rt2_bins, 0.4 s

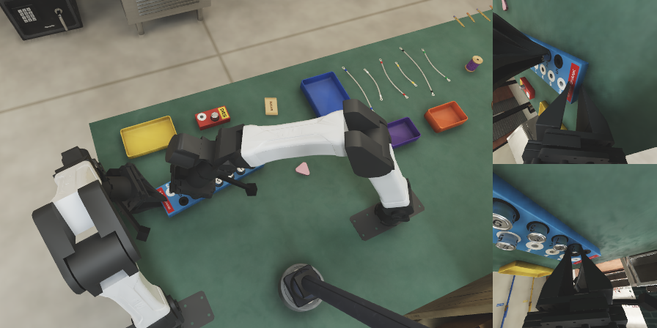R 306 124 34, 19 44 -88, -92 40 0, 18. L 326 214 22, 6 -67 -74, -8 74 -67, 19. Camera -16 202 870, 37 -24 -90, -44 -90 6

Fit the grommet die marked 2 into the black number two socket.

0 128 129 128 128 128 128 150 128 128 128 128 128 128 193
